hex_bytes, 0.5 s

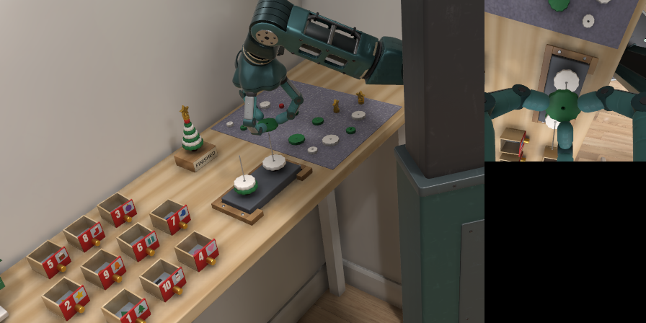R -57 618 1034, -1 100 0, 54 1 -84, 33, tips 0 -28 137, 21 12 137, -20 12 137. Base. Camera 1592, -10 55 83, 99 17 0

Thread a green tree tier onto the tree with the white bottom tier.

7E0838817800800800DF9800800800800800800800800800800800800
